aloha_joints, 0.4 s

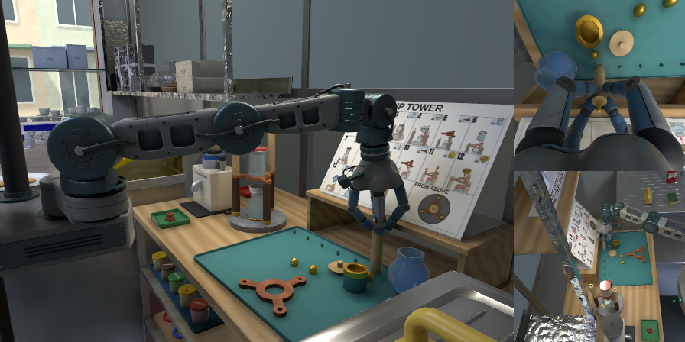R joints 81 -59 76 16 -19 78 -50, 646 -344 889, 17 0 -99, 67 73 12, 21, tips 0 -19 157, 20 0 157, 0 20 157, -20 0 157. Torso joints 582. Base. Camera 19 -871 1192, 49 84 -23, 86 -50 0
[1.418, -1.037, 1.332, 0.272, -0.338, 1.368, -0.864, 0.13, 0.000, -0.019, 0.157, 0.020, 0.000, 0.157, 0.000, 0.020, 0.157, -0.020, 0.000, 0.157, 0.582, 0.000, 0.000, 0.000]

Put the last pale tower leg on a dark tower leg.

[1.412, -1.057, 1.160, 0.395, -0.412, 1.413, -0.763, 0.04, 0.000, -0.015, 0.155, 0.013, 0.000, 0.153, 0.000, 0.012, 0.153, -0.013, 0.000, 0.154, 0.582, 0.000, 0.000, 0.000]
